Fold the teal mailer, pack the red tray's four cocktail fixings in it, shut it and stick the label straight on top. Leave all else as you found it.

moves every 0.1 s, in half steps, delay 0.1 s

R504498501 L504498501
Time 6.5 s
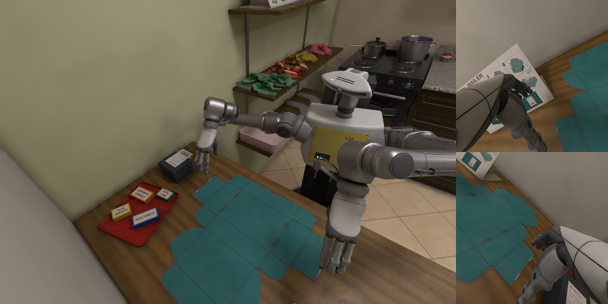C539 R470653422500600500459500409104t509490633i525612635m507613635r489613631e476653518 L555635319500600500541500591104t509510633i525388635m506387635r489387631e653594346

R502496501 L504496501
R502490501e500492500 L504492501e496496499
R501484502e500486500 L502484501e496488499
R503476503e500478500 L502478501e496480499
R504472501e500472500 L504472501e496476499
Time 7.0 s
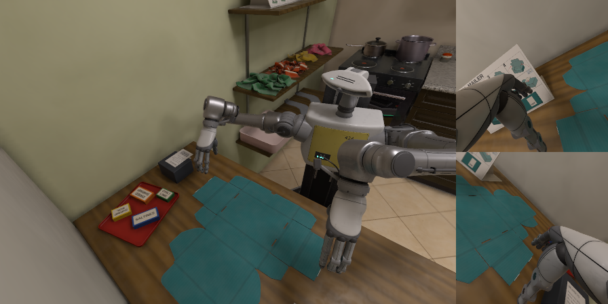C539 R470651422500600500459500409104t509490633i525612635m507613635r489613631e476650518 L555633319500600500541500591104t509510633i525388635m506387635r489387631e652592346

R504464501e500464500 L503464503e496470499
R502458501e500458500 L504458501e496462499
R502450501e500452500 L502452501e496456501
R504446501e499448498 L504446501e496454501
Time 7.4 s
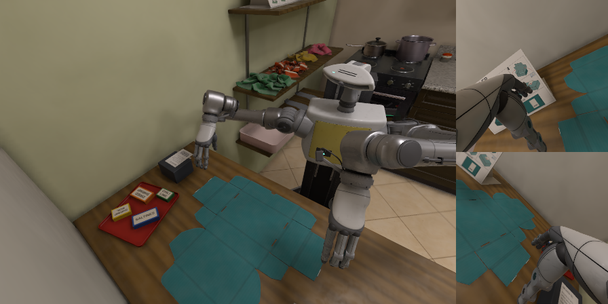C539 R470644422500600500459500409104t509490633i525612635m507613635r489613631e476642518 L555626319500600500541500591104t509510633i525388635m506387635r489387631e653584346

R504440501e499444498 L503440503e495452503
R503444503e499448498 L504444501e495454503
R503452503e500454500 L502452501e496458501
R502456501e500456500 L502458501e496460499
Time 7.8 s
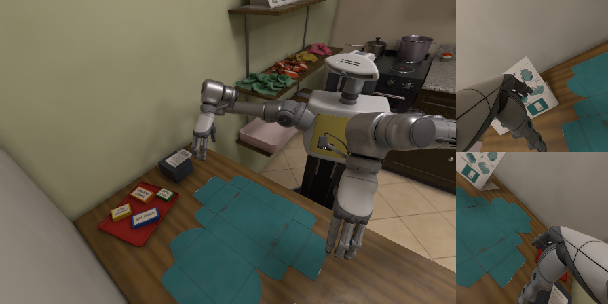C539 R470633423500600500459500409104t509490633i525612635m507613635r489613631e475632518 L555615319500600500541500591104t509510633i525388635m506387635r489387631e652574346

R502456501e500454500 L502458501e496460499
R504454501e500454500 L504456501e496460499
R504452501e499454498 L503452503e496458499
R504450501e499452498 L503450503e496456499
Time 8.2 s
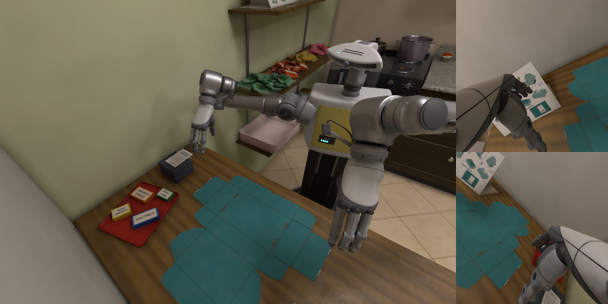C539 R470624422500600500459500409104t509490633i525612635m507613635r489613631e475623518 L555606319500600500541500591104t509510633i525388635m506387635r489387631e652565346

R504452501e500452500 L504452501e496456499
R504454501e500452500 L504454501e496456499
R504452501e500452500 L504454501e496456499
R504450501e500450500 L504452501e496456501
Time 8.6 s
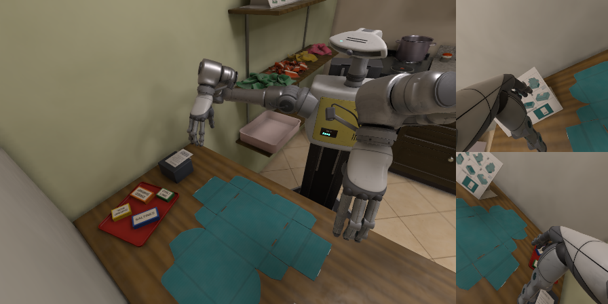C539 R470614422500600500459500409104t509490633i525612635m507613635r489613631e475613518 L555596319500600500541500591104t509510633i525388635m506387635r489387631e652555346

R501450502e500452500 L504452501e496458501
R501454502e500456500 L504454501e496460501
R504460501e500460500 L504460501e494462498
R504456501e500456500 L502456501e494460498
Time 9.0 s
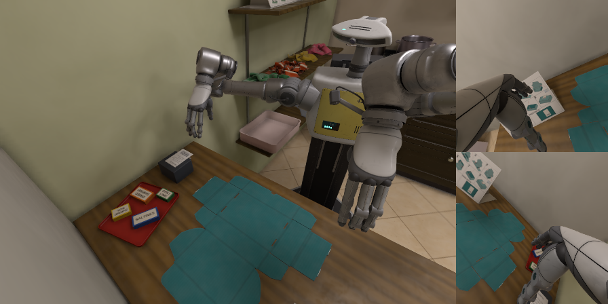C539 R470605423500600500459500409104t509490633i525612635m507613635r489613631e475604518 L555587319500600500541500591104t509510633i525388635m506387635r489387631e652546346

R504450501e501452498 L504452501e494456498
R504450501e500450500 L503452503e496456499
R504452501e500452500 L503452503e496456501
R504454501e500454500 L504454501e494458500
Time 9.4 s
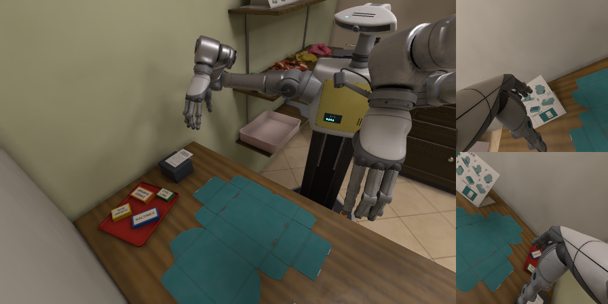C539 R470596422500600500459500409104t509490633i525612635m507613635r489613631e475595518 L555578319500600500541500591104t509510633i525388635m506387635r489387631e652537346

R503454503e500456500 L504454501e496460499
R504454501e500454500 L504454501e496460499
R504454501e500454500 L504456501e496458499
R504450501e499452498 L504452501e496456501
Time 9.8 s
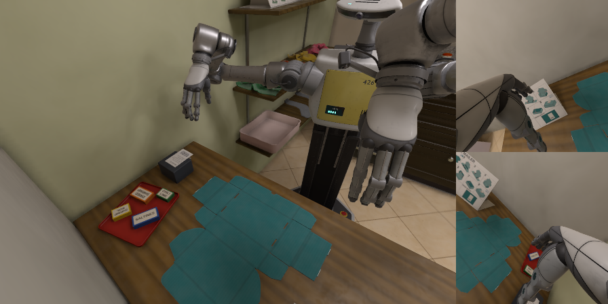C539 R470587422500600500459500409104t509490633i525612635m507613635r489613631e475586518 L555569319500600500541500591104t509510633i525388635m506387635r489387631e652528346

R503454503e500454500 L504454501e494458500
R504454501e500454500 L503454503e494460500
R504456501e500456500 L503456503e494460498
R502452501e499452498 L504452501e494458498
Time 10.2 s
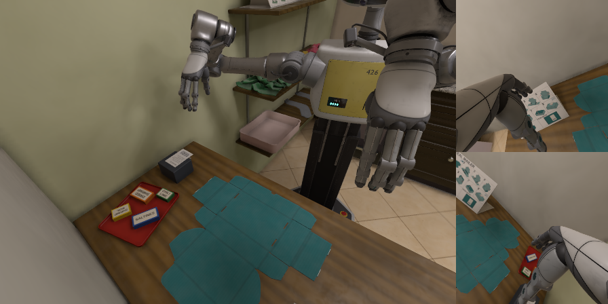C539 R470578422500600500459500409104t509490633i525612635m507613635r489613631e475577518 L555560319500600500541500591104t509510633i525388635m506387635r489387631e652519346

R504452501e500452500 L504452501e496456499
R504450501e500450500 L504452501e496456501
R503452503e500452500 L504454501e496458501
R503456503e500456500 L504456501e494460498
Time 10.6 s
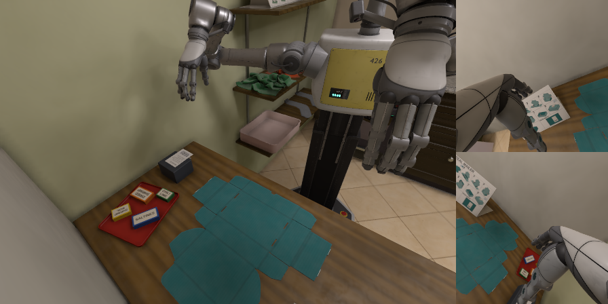C539 R470568422500600500459500409104t509490633i525612635m507613635r489613631e475567518 L555550319500600500541500591104t509510633i525388635m506387635r489387631e652509346

R504454501e500454500 L504454501e494458498
R504452501e500452500 L503454503e494456498
R504456501e500454500 L504456501e496458499
R504462501e500460500 L506462502e497462497
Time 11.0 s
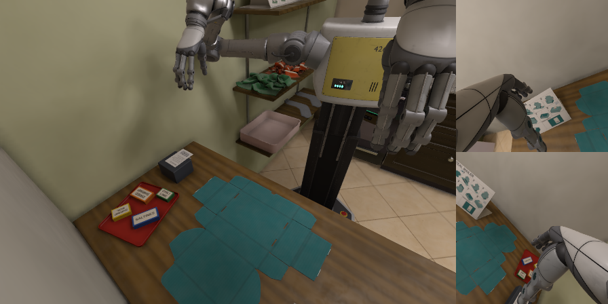C539 R470559422500600500459500409104t509490633i525612635m507613635r489613631e476558518 L555541319500600500541500591104t509510633i525388635m506387635r489387631e653500346

R504470501e500468500 L506470502e497470497
R503476503e500474500 L504476501e494478498
R503484503 L504484501e494488500
L503490503
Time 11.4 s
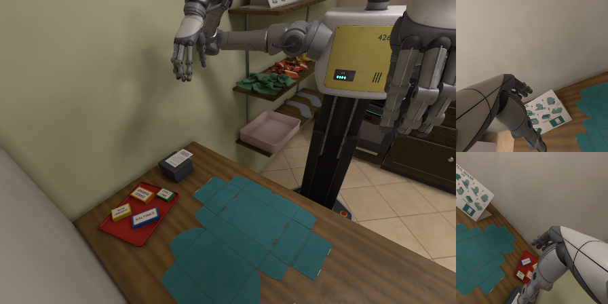C539 R470554422500600500459501409104t509490633i525612635m507613635r489613631e476553518 L555536318500600500541500591104t509510633i525388635m506387635r489387631e653495346

R504494501
hold
L504496501
hold
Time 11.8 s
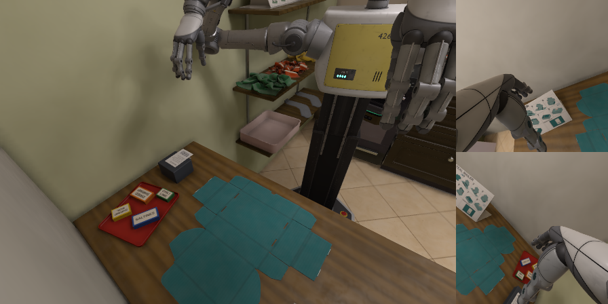C539 R470553422500600500459500409104t509490633i525612635m507613635r489613631e476553518 L555535319500600500541500591104t509510633i525388635m506387635r489387631e653495346

hold
R499498502
R484500499496502499500
R458508494488506497500e500534494
R430520490483508495500e499560483
R405538484481510492500e501580477
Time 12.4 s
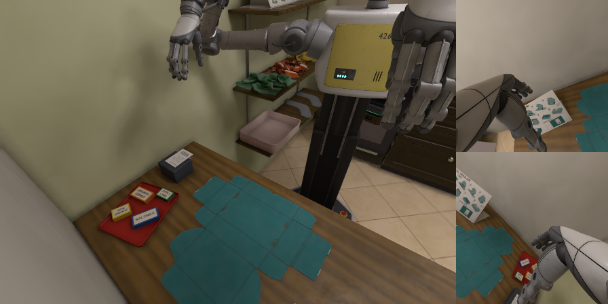C539 R464555421502600495457497410104t509490633i525612635m507613635r489613631e476560517 L555535319500600500541500591104t509510633i525388635m506387635r489387631e653494346

R383564480479514492500e503598461
R370594474481516492500e509614448
R371632464485516494500e516626432
R384670449492514493500e524630413
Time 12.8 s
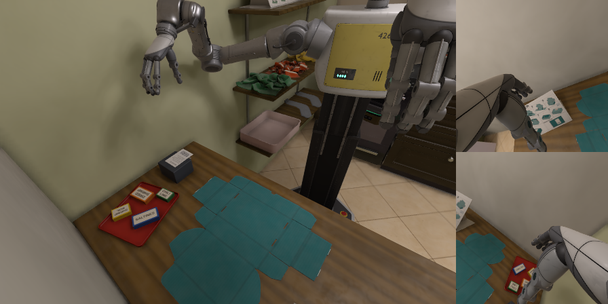C539 R440570416508598482448489415104t509490633i525612635m507613635r489613631e477581508 L554535319500600500541500591104t509510633i525388635m506387635r489387631e653494346

R410702431499510496500e535630396
R447722411507504498500e546622382
R486732394514496502500e555610372
R525726380520488504500e561594366
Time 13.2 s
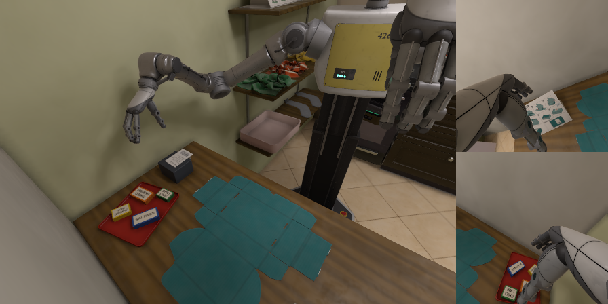C539 R423612401513598482444493418104t509490633i525612635m506613635r489613631e486606485 L554535319500600500541500591104t509510633i525388635m506387635r489387631e653494346

R558706375523482507500e567576367
R580676380524478511500e566558376
R589644389521474513500e565544388
R587610405517476511500e558530404
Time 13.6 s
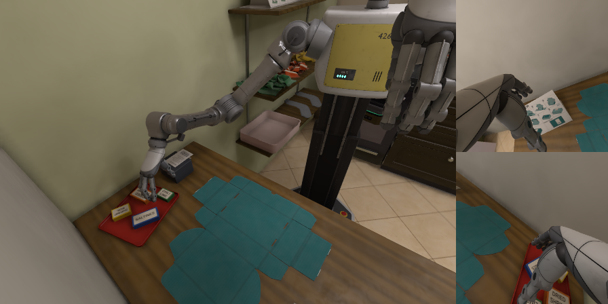C539 R434653377511599500455505411104t509490633i525612635m506613635r489613631e499618461 L555535318500600500541500591104t509510633i525388635m506387635r489387631e653494346

R576578427514478510500e546518424
R554548451510484509500e532508449
R530522476e517502470
R512506493501498502500
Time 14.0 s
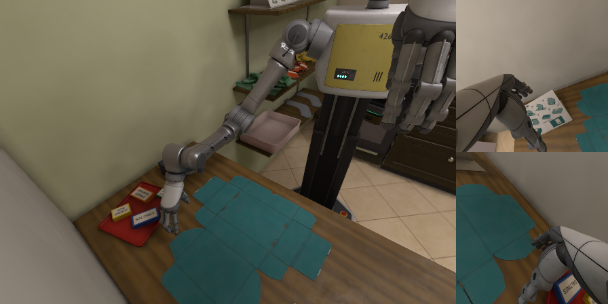C539 R447668364504599510467511406104t509490633i525612635m506613635r489613631e506621451 L555535318500600500541500591104t509510633i525388635m506387635r489387631e653494346

R504498501
hold
hold
hold
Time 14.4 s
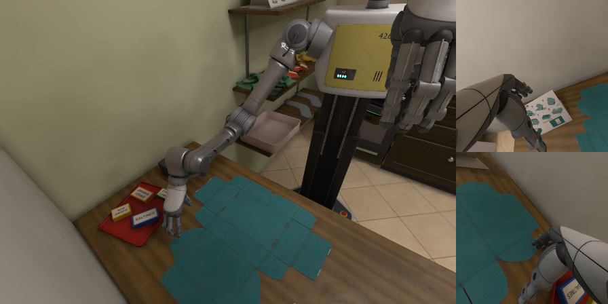C539 R447668363504599510468511406104t509490633i525612635m506613635r489613631e506621450 L555535319500600500541500591104t509510633i525388635m506387635r489387631e653494346

hold
R503494503
R505492504
hold
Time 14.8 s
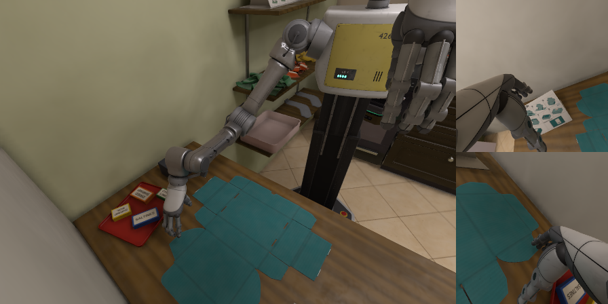C539 R448668363504599510468511406104t509490633i525612635m506613635r489613631e506621451 L555535319500600500541500591104t509510633i525388635m506387635r489387631e653494346

hold
hold
B500502498
B499510491
B497524479
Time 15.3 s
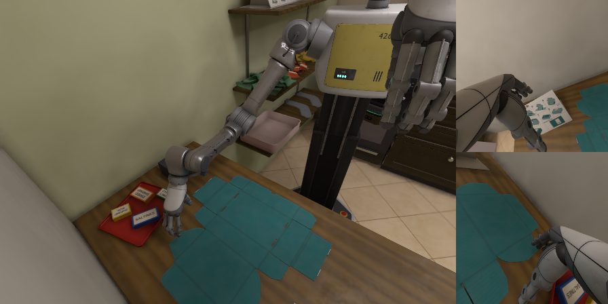C539 R448668364504599510467511406104t509490633i525612635m506613635r489613631e507621451 L554535319500600500541500591104t509510633i525388635m506387635r489387631e653494345

B496539465
B495551455
B495559448
B495562445
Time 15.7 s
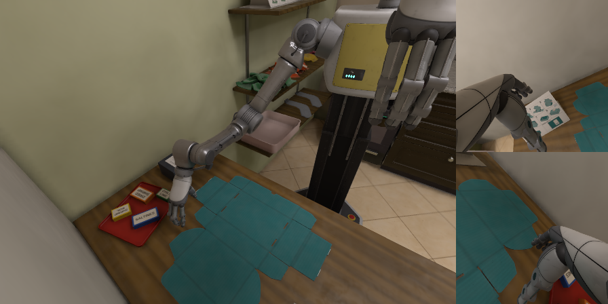C539 R453667377505599510458511410104t509490633i525612635m506613635r489613631e524622459 L555535322500600500550500586104t509510633i525388635m506387635r489387631e657494336

B495561445
B496555451
B496545460
B497531471
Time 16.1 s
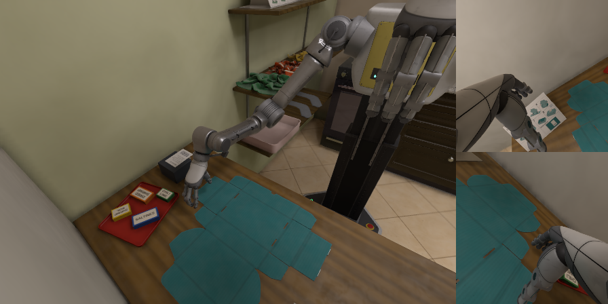C539 R464667395506599509445511417104t509490633i525612635m506613635r489613631e544621465 L557535324500600500562500578104t509510633i525388635m506387635r489387631e657494326

B498516485
hold
hold
hold
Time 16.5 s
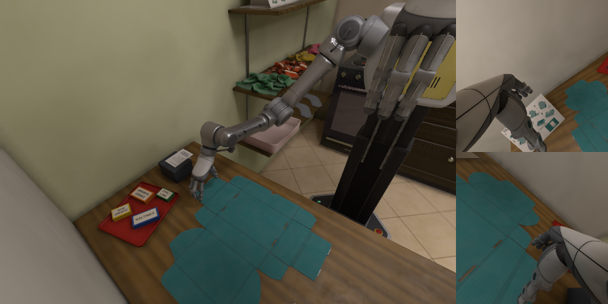C539 R467667399506599509442511419104t509490633i525612635m506613635r489613631e548621466 L557535325500600500565500576104t509510633i525388635m506387635r489387631e658494324

hold
hold
R507494498
hold
